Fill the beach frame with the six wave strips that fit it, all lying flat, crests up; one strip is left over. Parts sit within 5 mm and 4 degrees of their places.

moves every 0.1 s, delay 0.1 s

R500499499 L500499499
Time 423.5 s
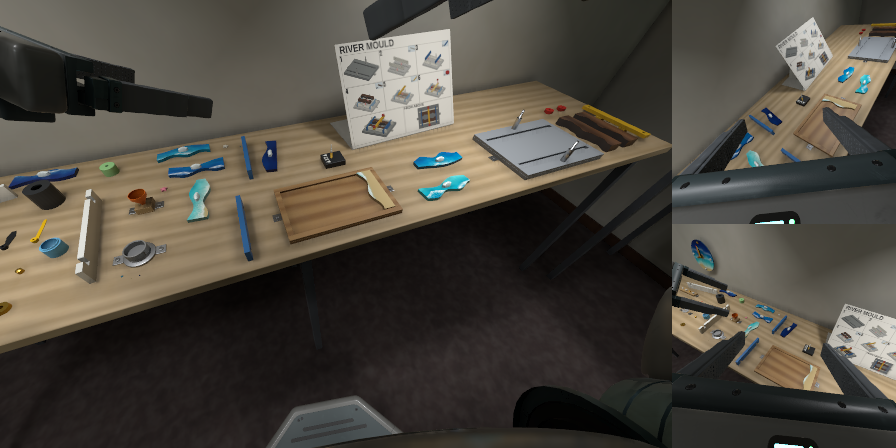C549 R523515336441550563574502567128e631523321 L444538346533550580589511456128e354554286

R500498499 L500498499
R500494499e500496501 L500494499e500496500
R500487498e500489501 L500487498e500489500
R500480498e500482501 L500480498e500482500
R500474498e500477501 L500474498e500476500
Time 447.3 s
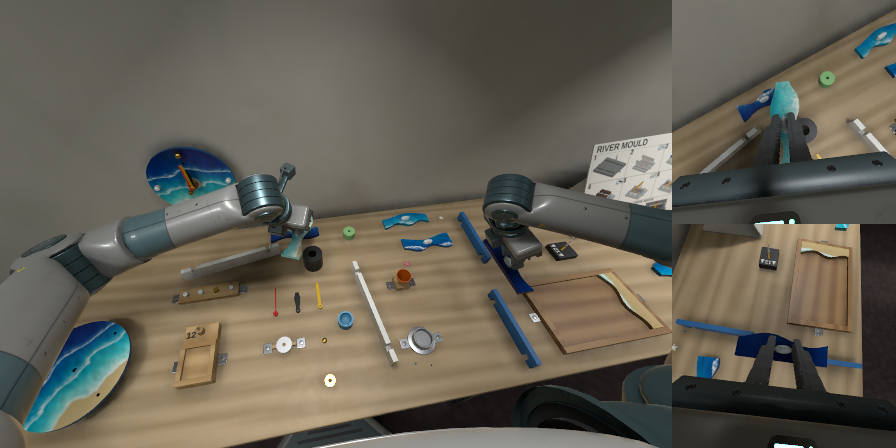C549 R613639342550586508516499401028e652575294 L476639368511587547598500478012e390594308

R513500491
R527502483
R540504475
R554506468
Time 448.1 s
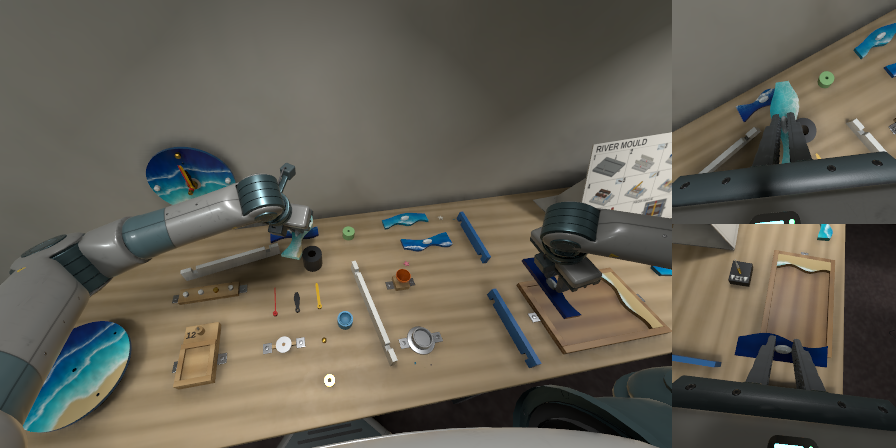C549 R638644327550586508516500401028e663558272 L476639368511587547598500478012e390594309

R530539481
R518539488500500500500
R509534493
R504524496
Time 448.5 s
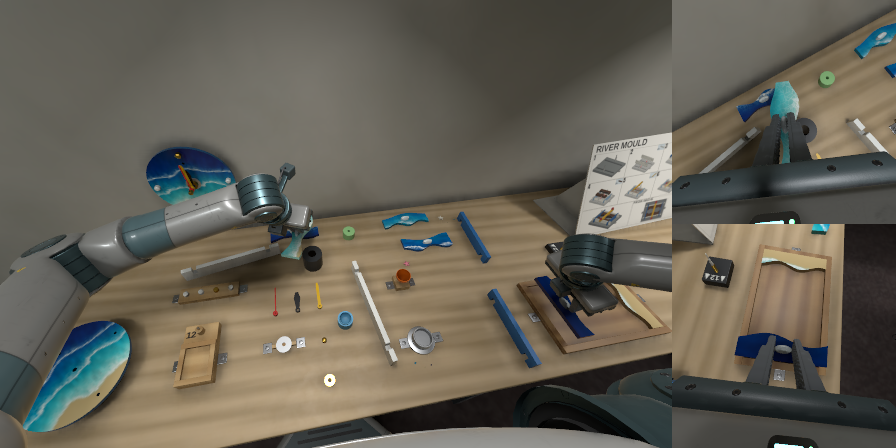C549 R648657322550586508517500401028e665552265 L476639369511587547598500478012e390594309

R501515498
R500507498
hold
hold
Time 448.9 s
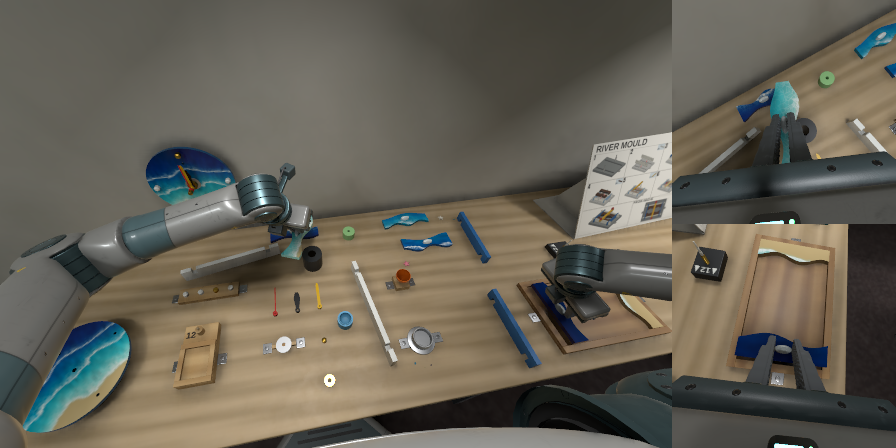C549 R649663321550586508516500401028e665555267 L476639368511587547598500478012e390594309

hold
R498500499
R497501500
R497504500
R497506500
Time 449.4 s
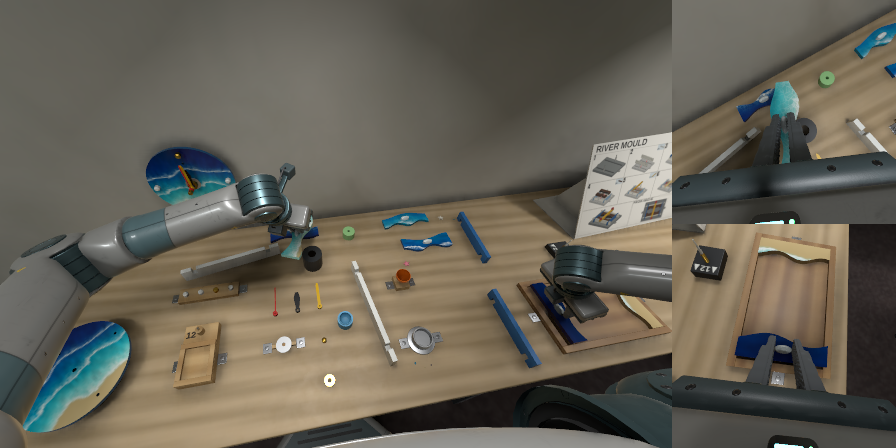C549 R649663321550586508516500401028e665556267 L476639368511587547598500478012e390594309

R497507499
R497507499
R497505499
R498504499
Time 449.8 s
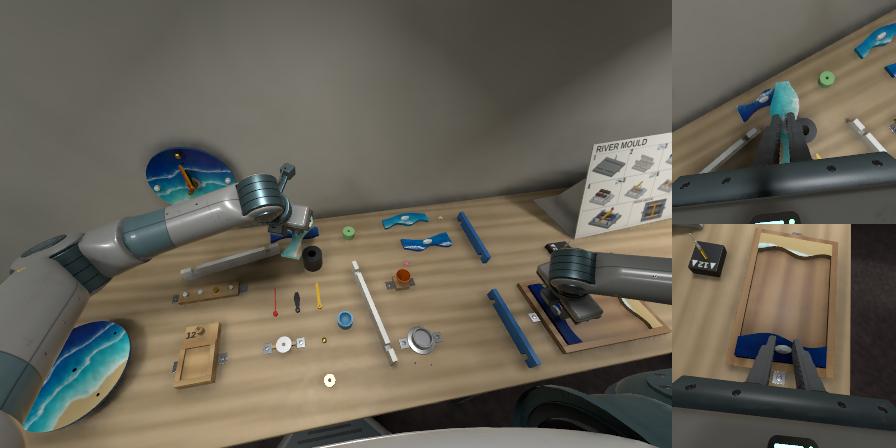C549 R648666321551586509516500401028e664558268 L476639369511587547598500478012e390595309

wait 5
R499501498
hold
hold
R499501497
hold
hold
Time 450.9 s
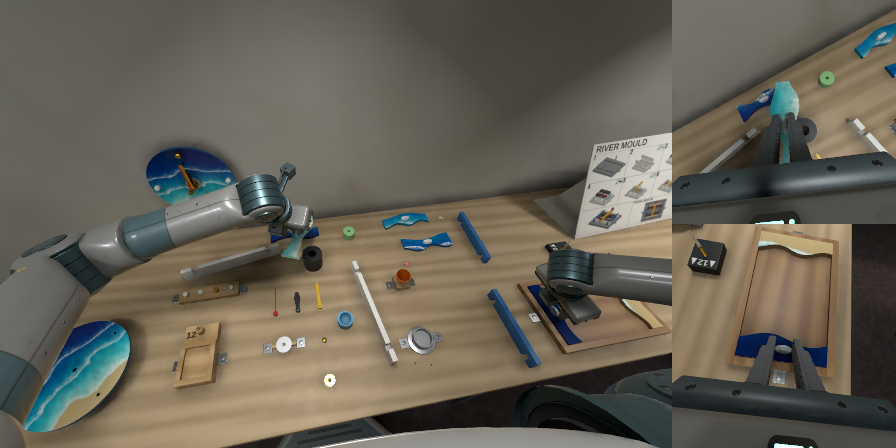C549 R648666321551586508516500401028e664559269 L476639369511587547598500478012e390595309

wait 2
R500501497
hold
R500501496
hold
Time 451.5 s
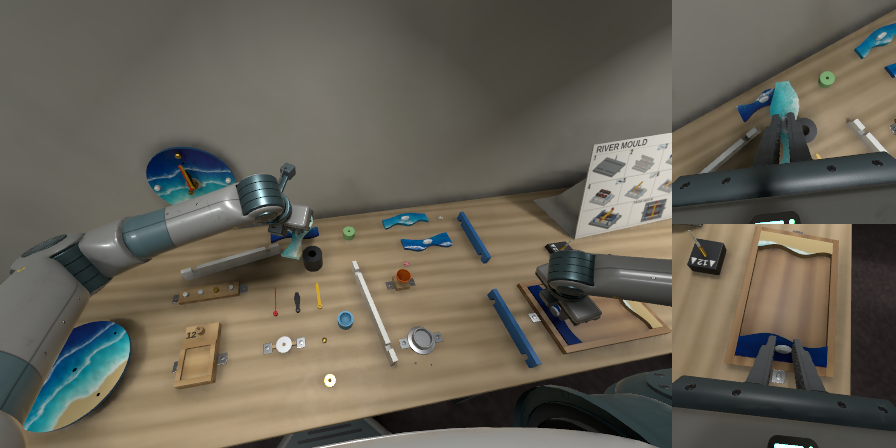C549 R648666321550586509516500401028e664558268 L476639369511587547598500478012e390594309

hold
R499499499
hold
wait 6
R499499499500500500511
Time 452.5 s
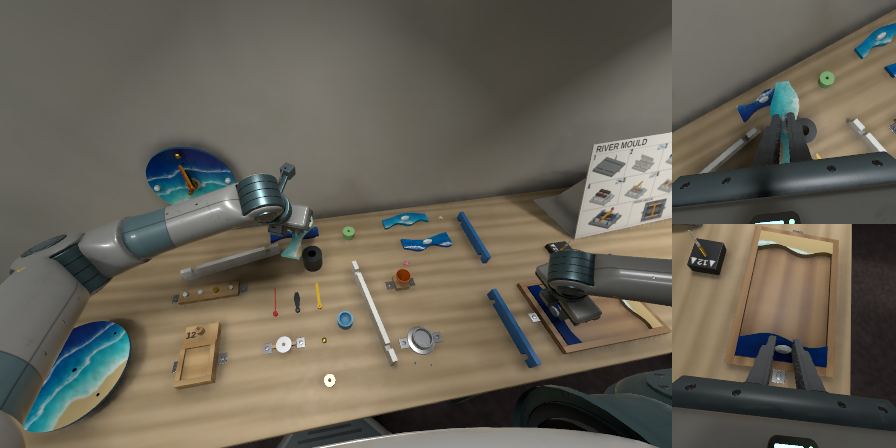C549 R648666321550586509517500401028e664558268 L476639368511587547598500478012e390594309

hold
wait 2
R500498499 L497499498
R500495498 L491499497
R499490497 L481499496
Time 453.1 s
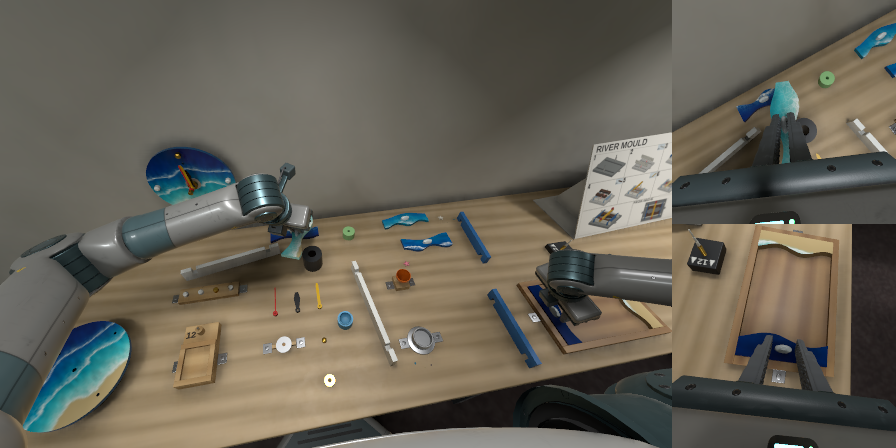C549 R648666321550586509517500401039e664558268 L476639368511587547598500478012e390594309

R495478498500499500500 L464499493
R489466501500498500504 L448499491
R480452506500496500500 L433499488
R470445510500493500514 L423499486e440485452
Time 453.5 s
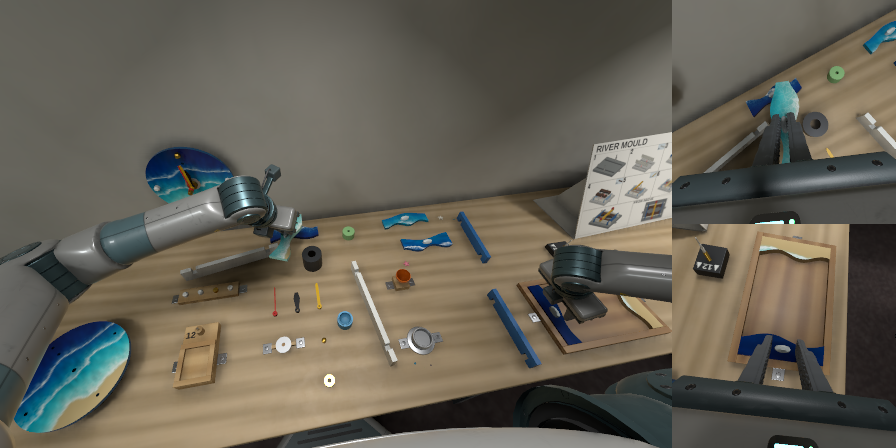C549 R646661321550586509518500402043e664555267 L466639367511587547598500478012e381594303

R458448515500489499500 L417499485e440481446
R447457519500486499513 L417499485e443478443
R436472524500484500500 L423499486e452479445
R429484528500482500504 L433499488500500501500e461480451
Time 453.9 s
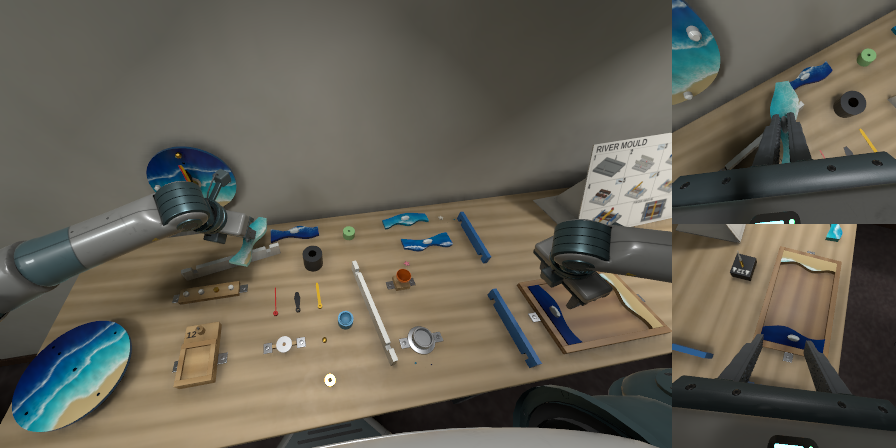C549 R634644326549586514528500404070e665555269 L441639363511587547598499478012e361588286

R424493532500480500500 L449499491
R421498535500479499500 L465499493
R419500533501479499500e456556564 L480499496
R417501529500479500500e451541567
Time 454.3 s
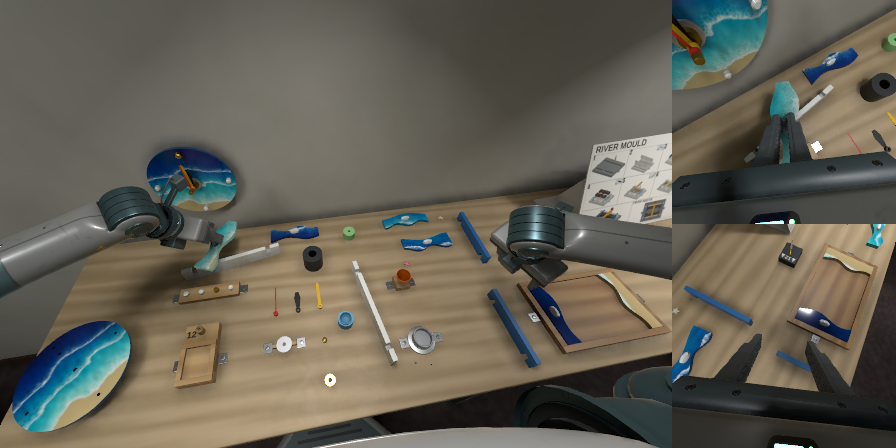C549 R610640336545586525548500412074e657572285 L422639360511587547598500478012e351583272

R416501526501479500500e449520570
R417501525500479500500e446502572
R417500525501479500500e442486573
R418500527500479500500e440475570
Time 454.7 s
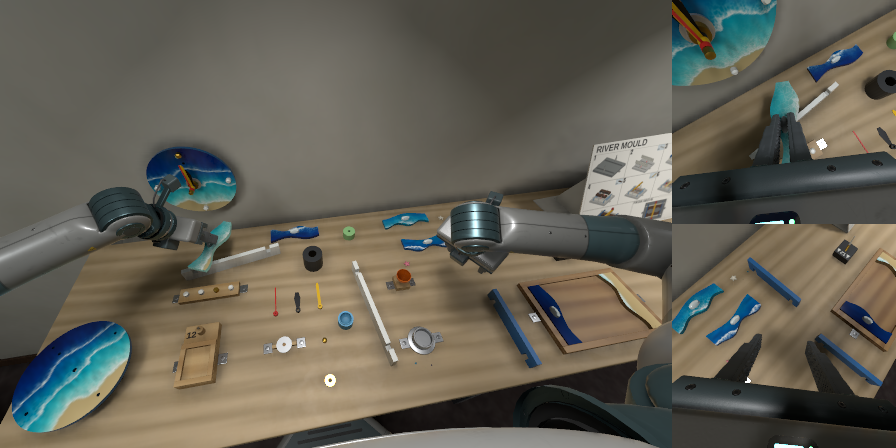C549 R582641346538586535568500427074e641582308 L419639359510588547598500478012e350582270

R419500527500479500500e438471564
R419500528500479500500e438479554
R419500528500479501500e439489543
R418501528500479501500e440497535
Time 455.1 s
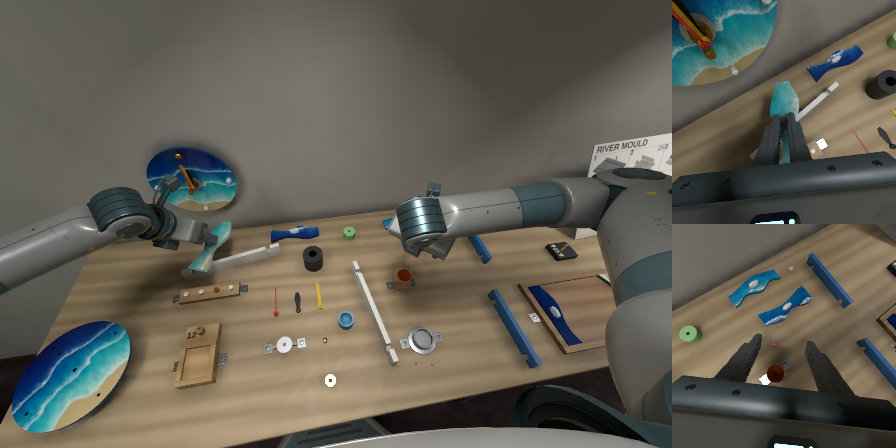C549 R555642356529586543584499445074e620575330 L420639359510588547598500478012e350582270

R418501527500479501500e442501529
R417501527501478501500e441501525
R417500527501478501500e443498522
R417500527501478501500e443496519
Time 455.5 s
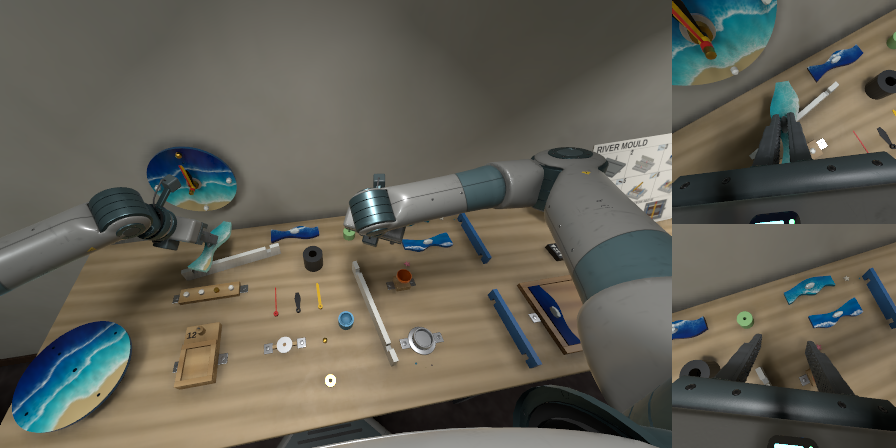C549 R528642365518586548594499467074e600574341 L420639359510588547598500478012e350582270

R418500527500479501500
R418502527500479501500
R420506526500480501500
R424512525500481501500e448505505
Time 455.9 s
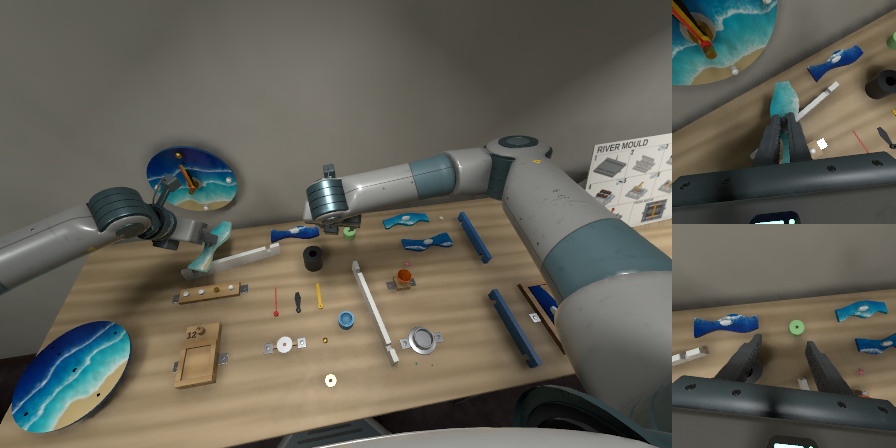C549 R500643375506586551600499491074e580573347 L420639359510588547598500478012e350582270

R434519522501484502500e454508502
R446524518501487502500
R462523512501491501500
R476518508500494501500
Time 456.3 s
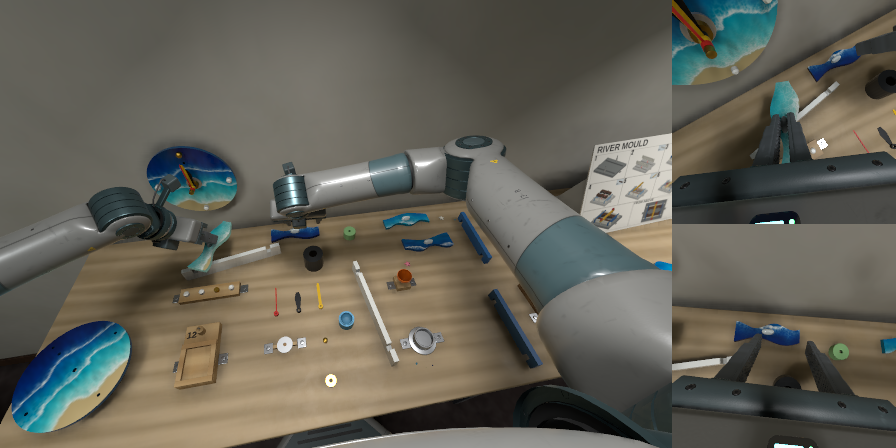C549 R477648383496586551599499510074e564574349 L420639359510588547598500478012e350582270

R488511504
hold
hold
hold
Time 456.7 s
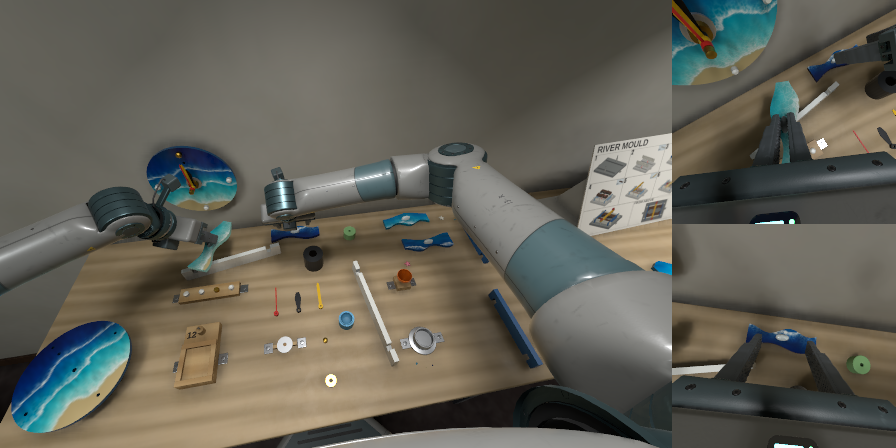C549 R470653385492586551599500515074e558577348 L420639359510588547598500478012e350582270

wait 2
R502499499
R503499499 L503498499
R504500499
hold
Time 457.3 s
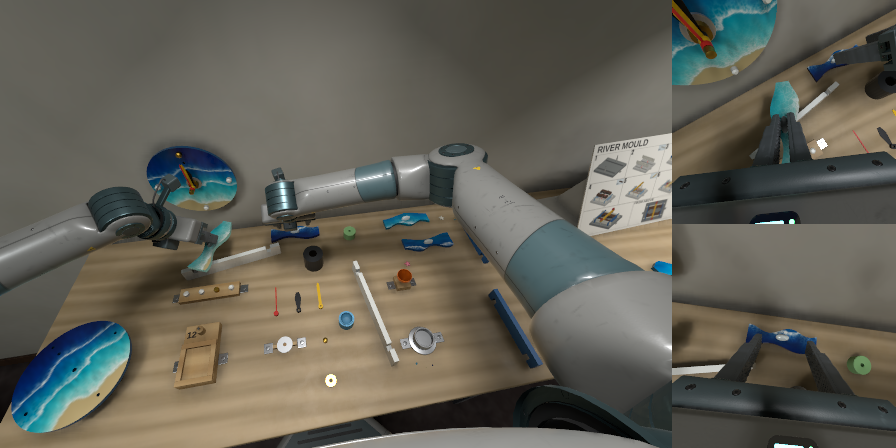C549 R470653385492586551599500515074e559577348 L420639359511588547598500478012e350582270

hold
hold
hold
R500501502500500500497
R499505505
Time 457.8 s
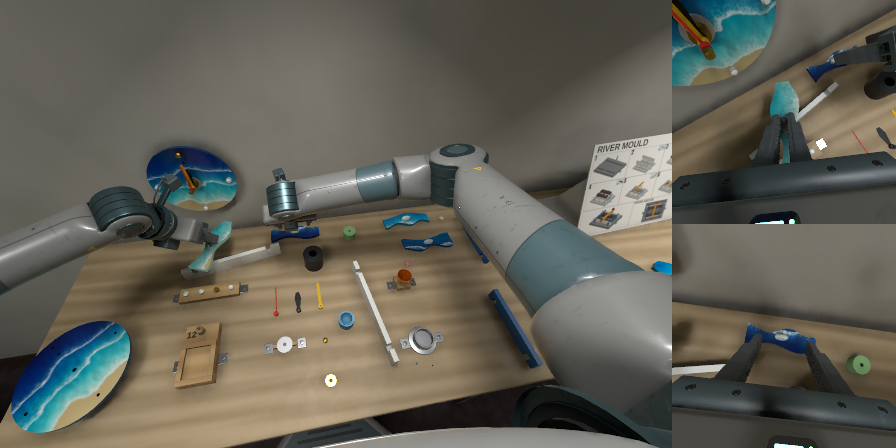C549 R471653385492586551599500515074e559577348 L420639359511588547598500478012e350582270

R498512510501499500490
R497519514501499501481
R496524516
R496526517
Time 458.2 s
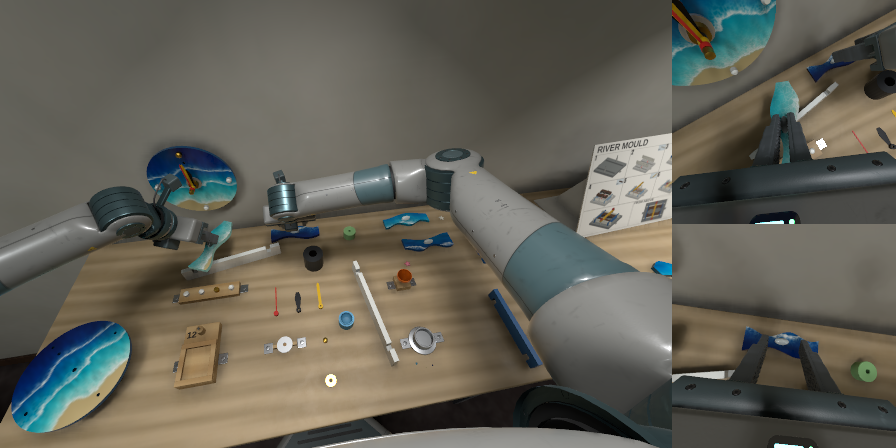C549 R470658389492586551599500516052e558579347 L420639359510588547598500478012e350582270

R497524512500499500500
R499520508
R500514504
R501509501501500500497
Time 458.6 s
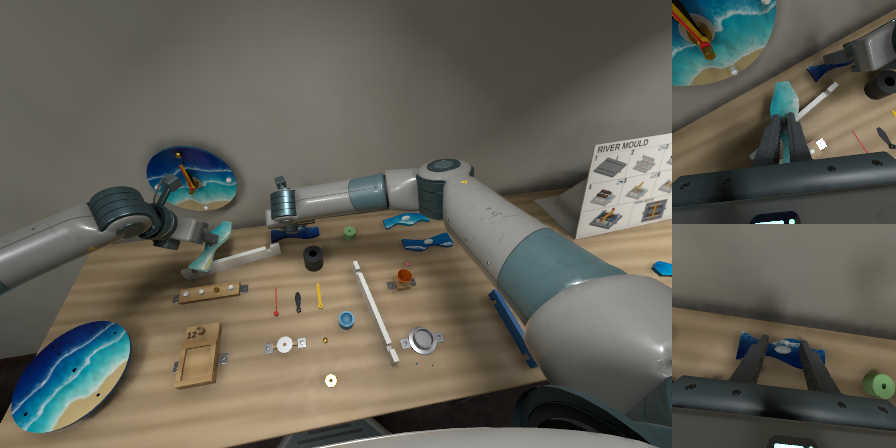C549 R468666393492586551599500517052e555584346 L420639359510588547598500478012e351582270

R501504500501500501497
hold
hold
R501499499500500500500
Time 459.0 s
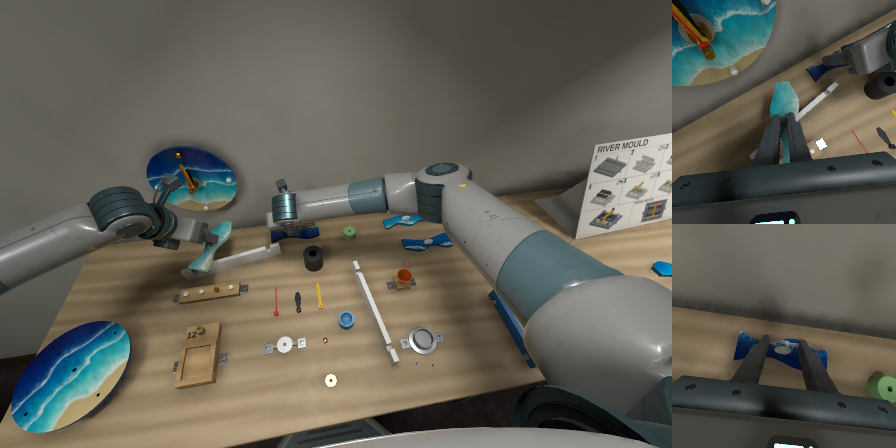C549 R468668393491585552599500517049e555586345 L420639359510588547598500478012e350582270

hold
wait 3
R501499499500500500460
R501499499500500500460
R501499499500500500460
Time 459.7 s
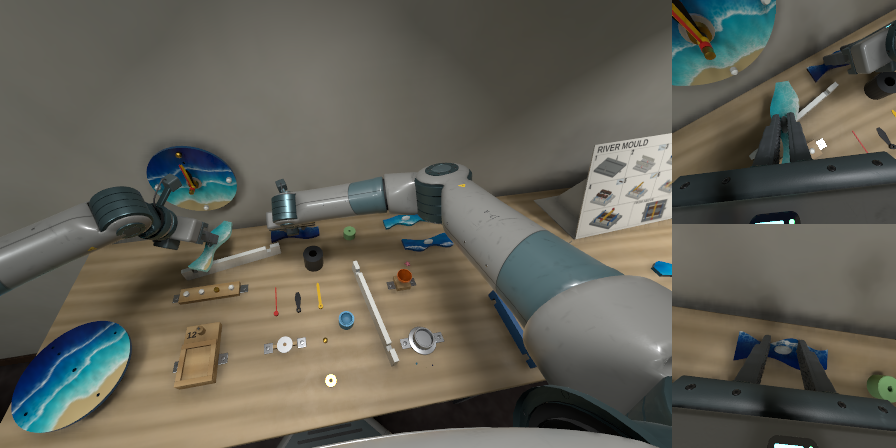C549 R468668393491585551599500517030e555586345 L420639359510588547598500478012e350582270

R501499499500500500490
R501499499500500500490
R501499499500500500490
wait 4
R501493499
R501486499
R502472499e503484505
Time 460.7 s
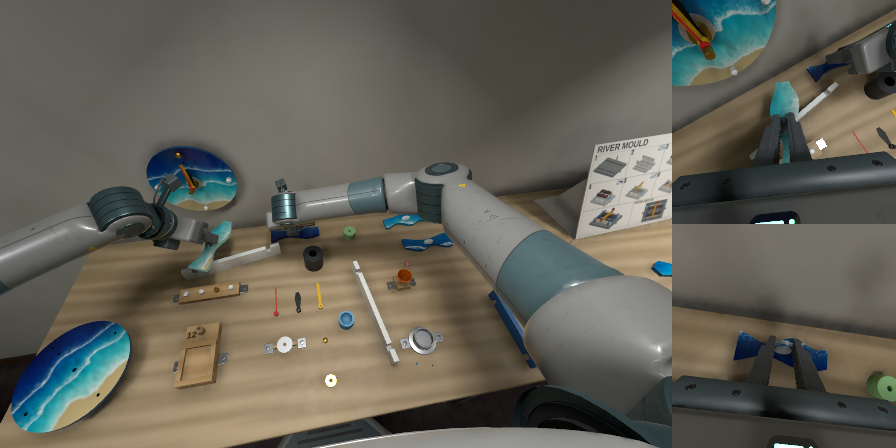C549 R468668393491585551599500517028e555586345 L420639359510588547598500478012e350582270

R504461498e507477507
R512450495e515470509
R521444492500502500500e523467509
R536447487500504500500e535470507
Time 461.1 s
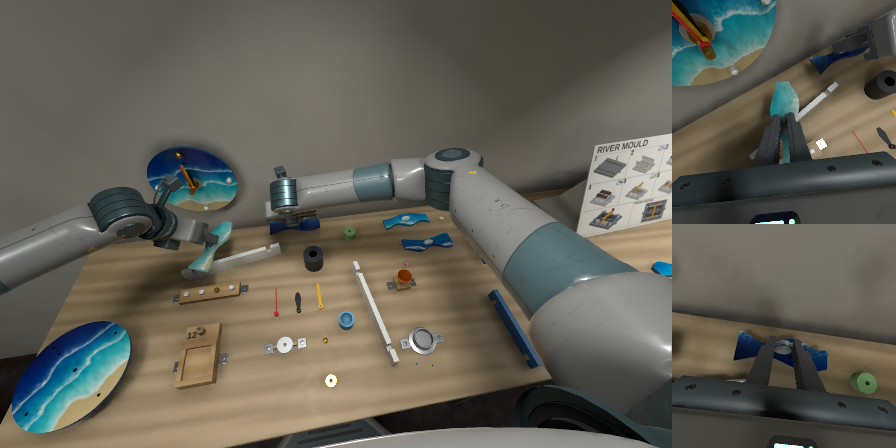C549 R470655393491585552599500517028e558579347 L420639359511588547598500478012e351582270

R550454483500507500500e543475504
R564468478499511500500e550483500
R574480475499515499500e553490496
R580490472499518499500e554497492
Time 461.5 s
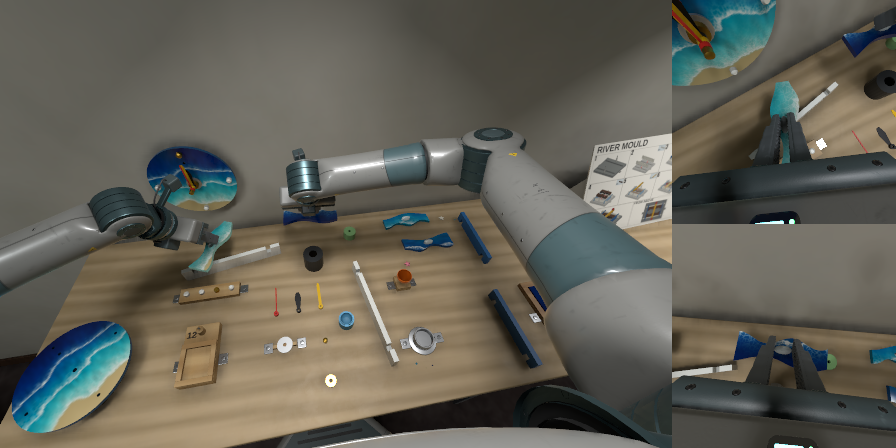C549 R486641387495585552600501508028e572570349 L420639359511588547598500478012e350582270

R582496471500520499500e556502488
R583500471500521500500e555504485 L501499499
R584502471500521500500e555503482
R585502470499522499500
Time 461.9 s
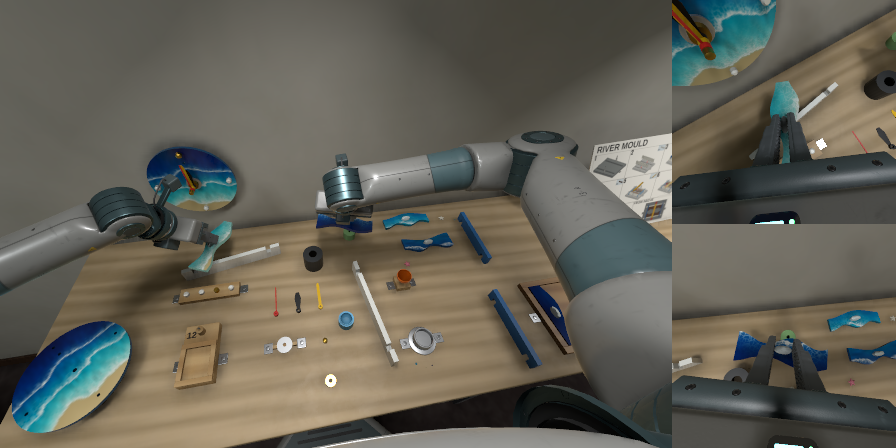C549 R513639378506585552599501486028e590570345 L420639359511588547598500478012e350582270

R585502470499522499500
R584502469499522499500
R584502469500521499500e557501469
R584502469500521499500e558499465
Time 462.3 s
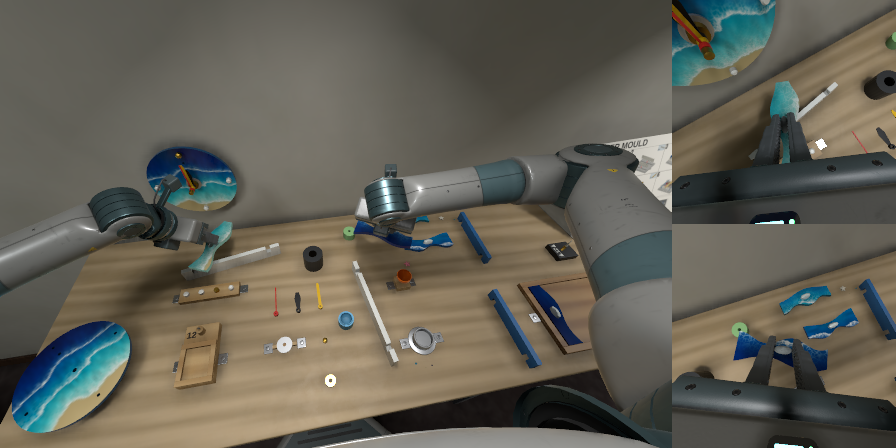C549 R540640368519586548593501463028e609571338 L420639359511588547598500478012e350582270

R584502468500521500500e556495461
R584502468500522500500
R583502468500522500500
R582501469499521499500
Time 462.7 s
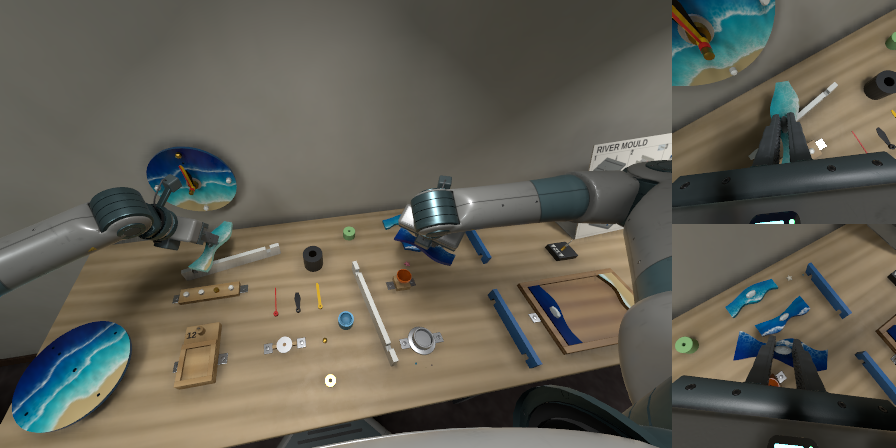C549 R568641358530585543581501442028e629570325 L420639359511588547598500478012e350582270

R582501469499521499500e550486447
R582501469500521499500
R581501468500521500500
R581500467500521500500
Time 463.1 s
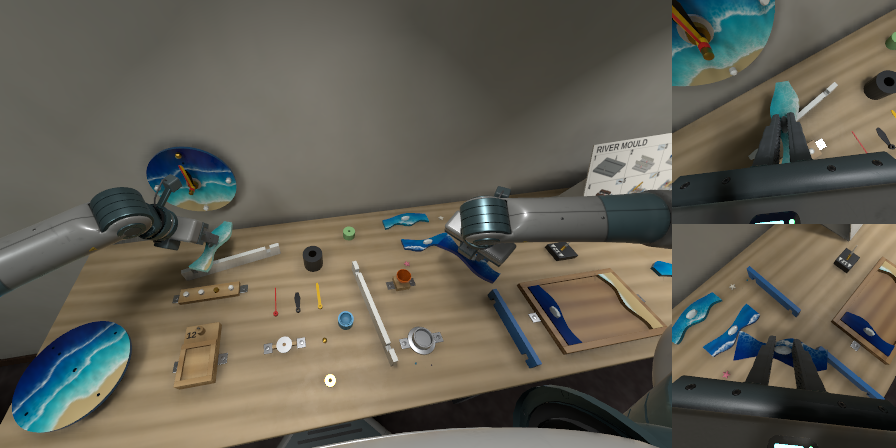C549 R595642348539585534565500424028e647566306 L420639359510588547598500478012e350582270

R580500468500521500500
R580500468500521499500
R580501468500520499500
R579501468500520499500
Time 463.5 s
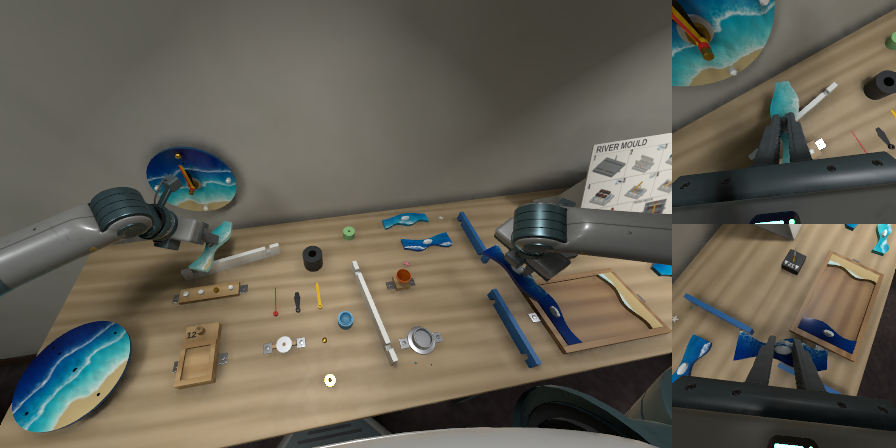C549 R622642338546586523544500410028e660560284 L420639359510588547598500478012e350582271

R577503469500520500500
R571510471500518500500
R563519475500515500500
R548530480500510499500
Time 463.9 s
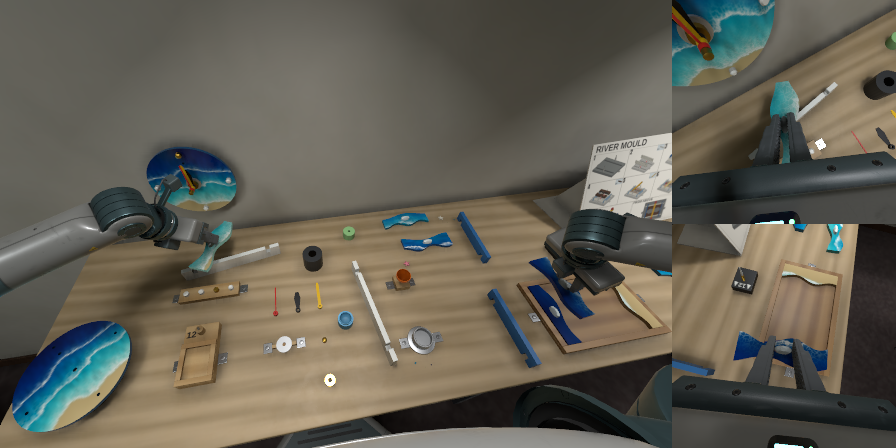C549 R647645328550586512524500403028e666552265 L420639360510588547598500478012e350582271

R535538486500506499500
R521539490
R511534494
R504524497
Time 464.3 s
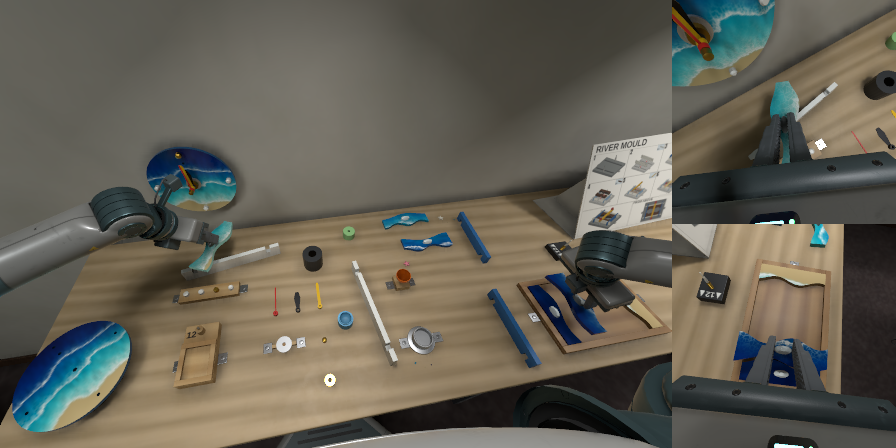C549 R659657324551585508516500401028e666552261 L420639360510588547598500478012e350582271

R500516498
hold
hold
hold
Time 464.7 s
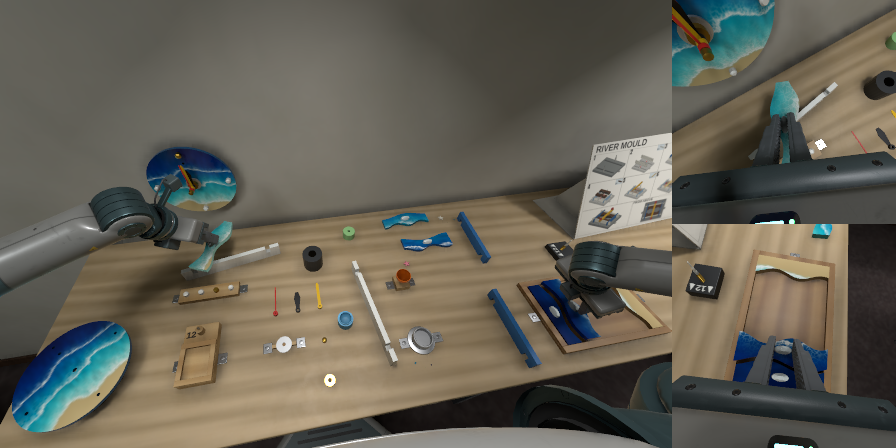C549 R660663324551585508517500401028e666554264 L420639359510588547598500478012e350582271

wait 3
R498498499
hold
R498498499
hold
hold
R499500499
R498501498
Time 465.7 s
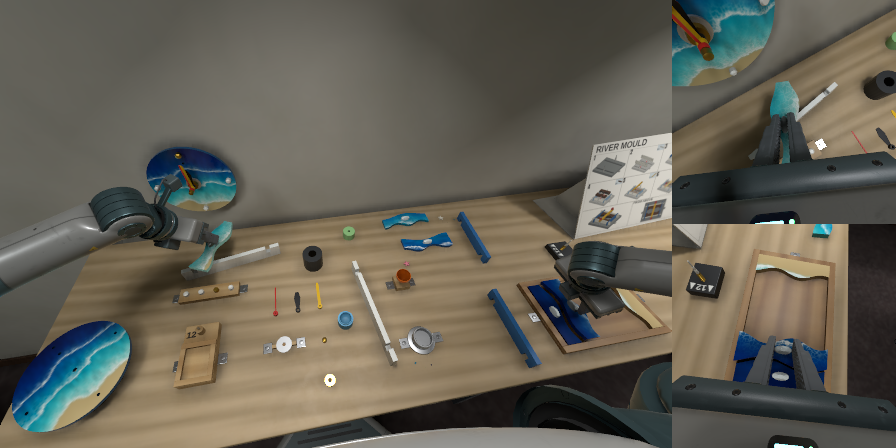C549 R659663324551585508516500401028e666554264 L420639359510588547598500478012e350582271

R498504498
R497506498
R497507498
R497507498501500500500
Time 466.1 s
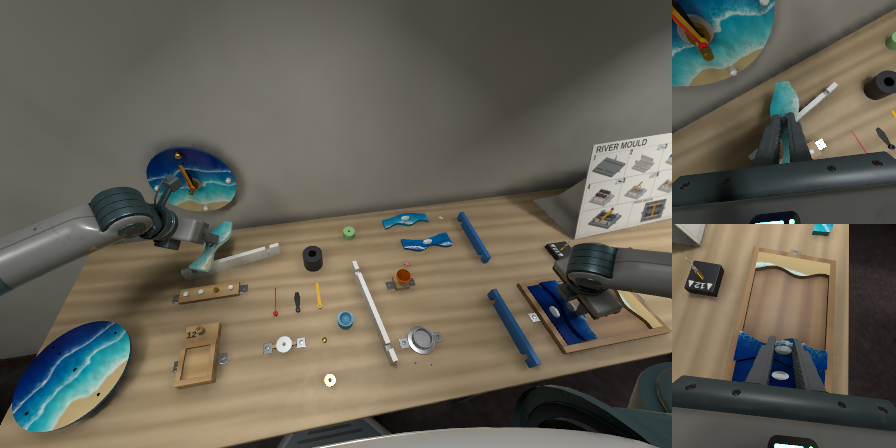C549 R659664323551585508516500401028e666554265 L420639359510588547598500478012e350582271

R498505498
hold
R499503499
hold
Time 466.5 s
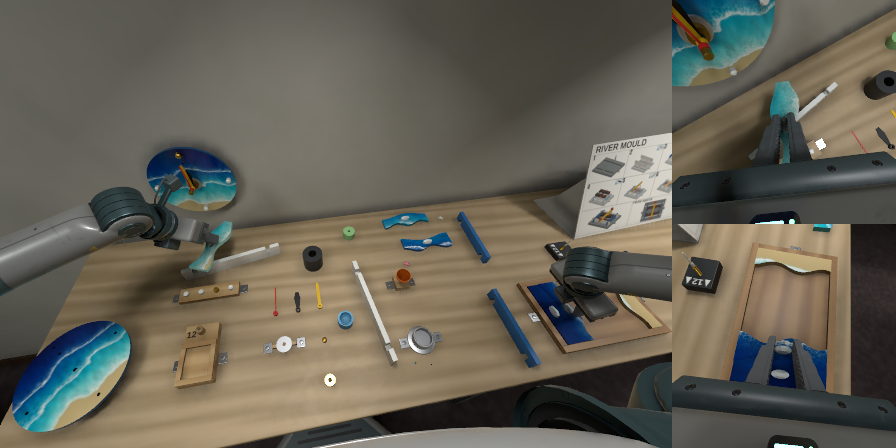C549 R658666323552585509516500401028e665555266 L420639360510588547598500478012e350582271

hold
R500499499500500500500
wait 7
R499499499500500500511
hold
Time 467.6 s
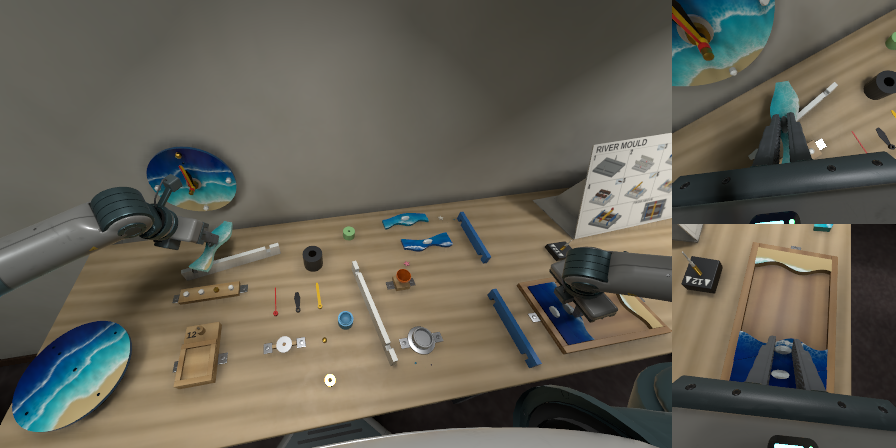C549 R658666323552585509516500401028e665555266 L420639360510588547598500478012e350582271

hold
hold
R500498499
R500496499
R499491500
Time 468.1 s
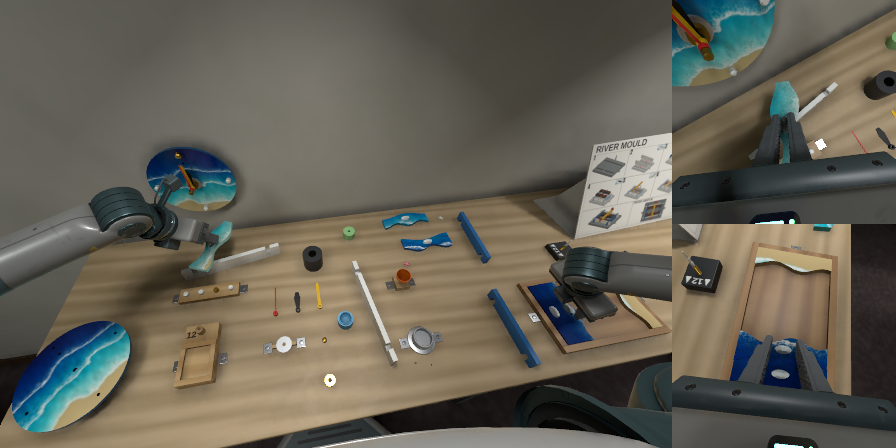C549 R658666323552585509517500401039e665555266 L420639359510588547598500478012e350582271

R496481501500498500500
R492470504500496500503
R485457509500492501500
R478450515500487501512
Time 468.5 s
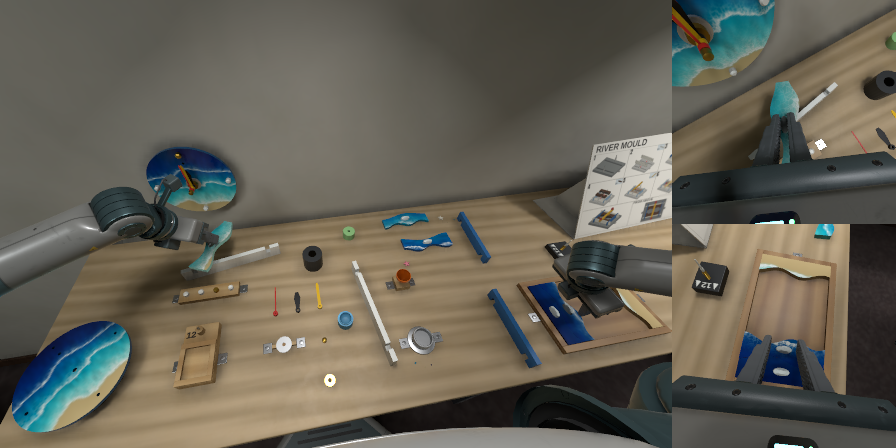C549 R657660324551585510519500402042e666553264 L420639359510588547598500478012e350582271

R468449521500481500500
R458455528500476500513
R448467534500470500500
R441479539500466501507
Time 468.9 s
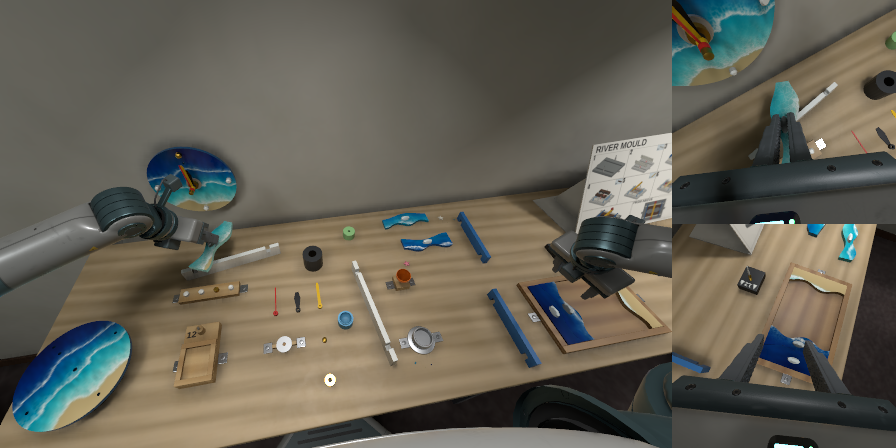C549 R646644332547586521541500409067e666550261 L420639360510588547598500478012e350582271

R435491542500462501500
R431498543500460501500
R429502544500459501500
R428503543500459501500
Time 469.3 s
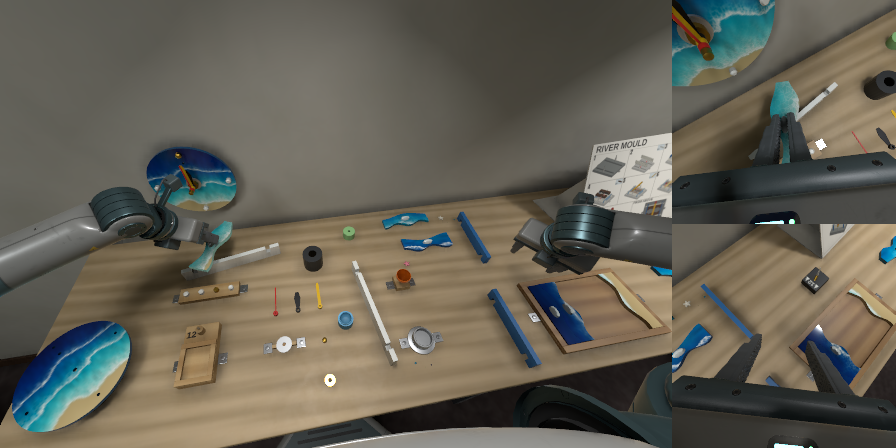C549 R624641346533586538575500434074e665554269 L420639360510588547598500478012e350582271

R427503543500458501500
R427504542500459501500e485513540
R429509540500461501500e482514542
R434515538500464501500
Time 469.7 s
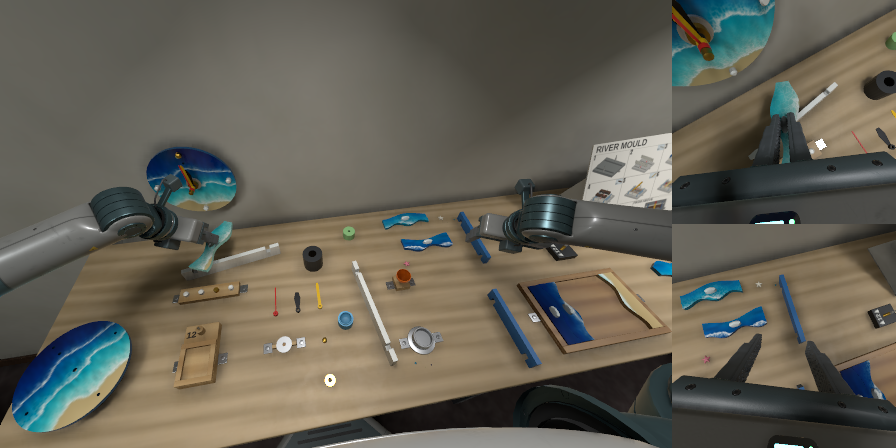C549 R600643361512587548597500476074e661560281 L420639359510588547598500478012e350582271

R443521532500470501500
R454523525500476500500
R467520517500484500500
R479516510500490500500
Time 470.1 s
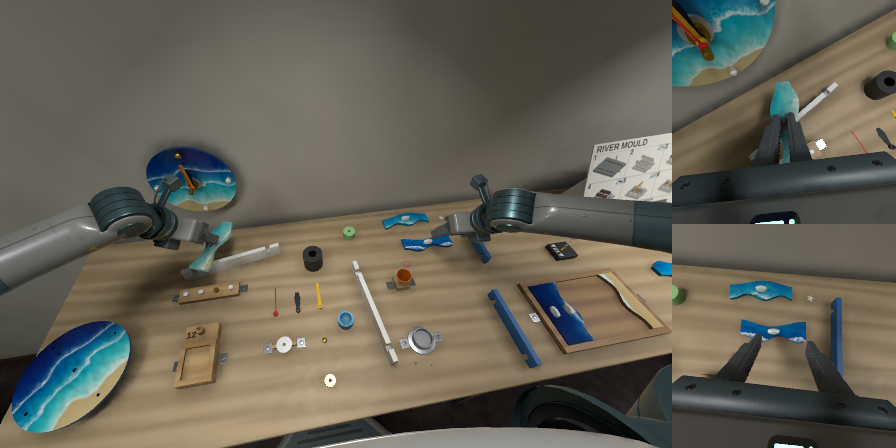C549 R582650372495587548599500510074e655565294 L420639359510588547598500478012e350582270

R489509504
R495504501
hold
hold
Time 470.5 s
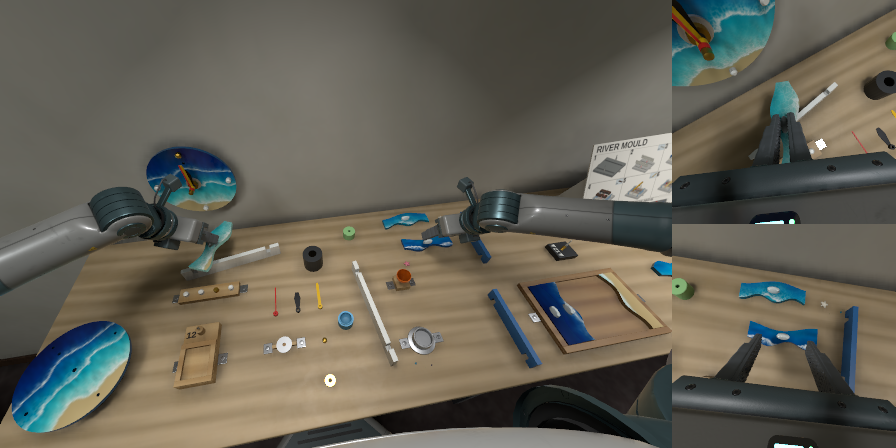C549 R578653374492587548599500516074e652568298 L420639359510588547598500478012e350582270

hold
hold
hold
R501499499
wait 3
R499503501501500500497
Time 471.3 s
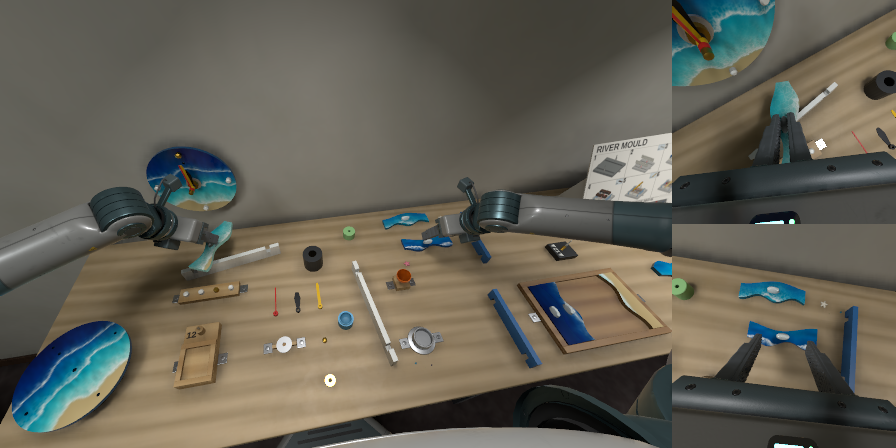C549 R578653374492587548599500516074e652568298 L420639359510588547598500478012e350582270

R499507504501500500487
R497513510
R497519514500499500491
R496525516
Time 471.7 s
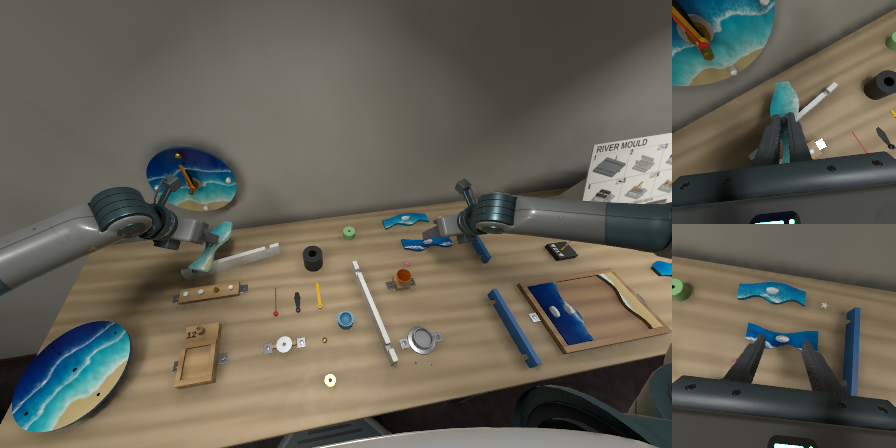C549 R578656376492587549599500516052e651569299 L420639359510588547598500478012e350582271

R497528516
R497525513e489510513
R498521508
R498514503
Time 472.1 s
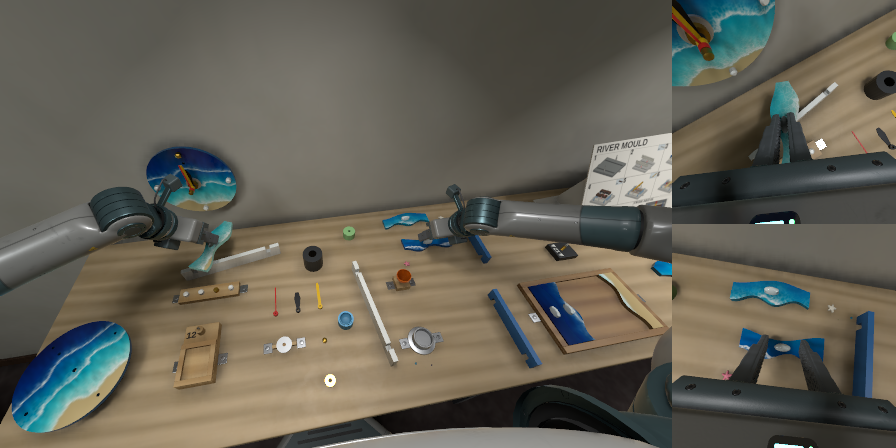C549 R577665381492587548599500517052e647573303 L420639359510588547598500478012e350582270

R499509500501500500497
R500504499501500500497
hold
hold
